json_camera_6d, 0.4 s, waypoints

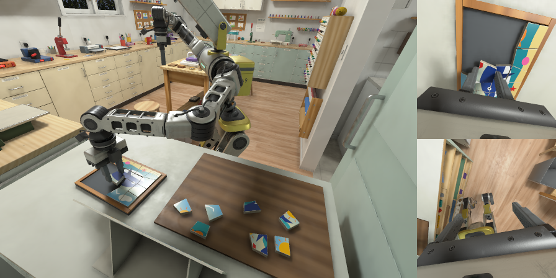R -244 -423 1009, -4 83 55, -22 -55 81, 110. L -317 119 634, -3 84 55, 50 -46 73, 37. Base. Camera 510, 4 -83 -55
{"right": {"position": [-0.244, -0.423, 1.009], "rotation": [-0.974, 0.091, -0.205, -0.221, -0.546, 0.808], "gripper": 0.110}, "left": {"position": [-0.317, 0.119, 0.634], "rotation": [-0.866, -0.296, 0.403, 0.499, -0.459, 0.735], "gripper": 0.037}, "base": [0.000, 0.000, 0.000]}

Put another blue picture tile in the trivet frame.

{"right": {"position": [-0.244, -0.423, 1.009], "rotation": [-0.974, 0.091, -0.205, -0.221, -0.546, 0.808], "gripper": 0.110}, "left": {"position": [-0.318, 0.121, 0.636], "rotation": [-0.865, -0.301, 0.400, 0.500, -0.467, 0.729], "gripper": 0.031}, "base": [0.000, 0.000, 0.000]}
